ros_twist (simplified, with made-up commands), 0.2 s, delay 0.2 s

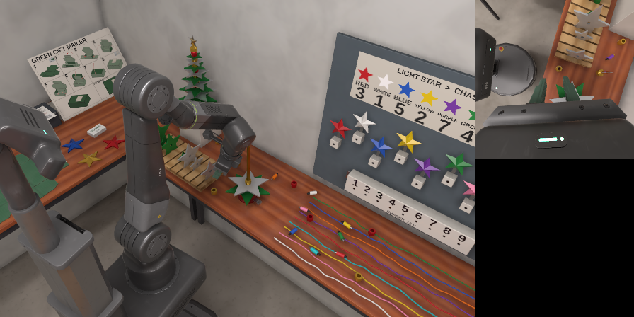R 415 -13 167, 4 41 -91, 97 22 14, 33. Base. Camera -365 -581 1112, 62 39 -68, 53 -85 0

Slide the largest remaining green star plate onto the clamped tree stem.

twist: {linear: {x: 0.067, y: 0.265, z: 0.024}, angular: {x: -0.20, y: -0.02, z: 0.83}}
gripper: {position: 0.024}
cmd_vel: {linear: {x: 0.000, y: 0.000}, angular: {z: 0.00}}
